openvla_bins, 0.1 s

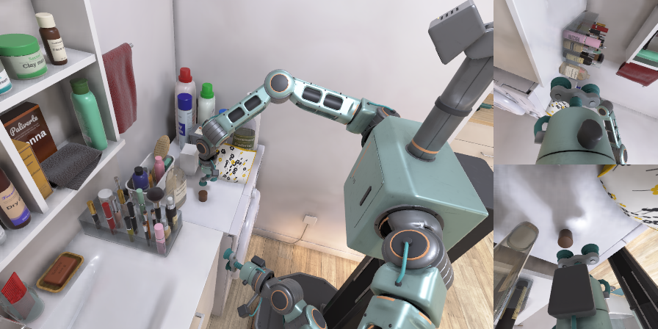R -157 67 1114, -9 74 66, 79 -35 50, 40. L -52 269 777, -78 -28 56, -8 -84 -54, 40. Camera 1736, 13 -74 -66

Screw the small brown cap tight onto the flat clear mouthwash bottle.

127 129 129 127 129 128 255 128 128 128 128 128 128 255
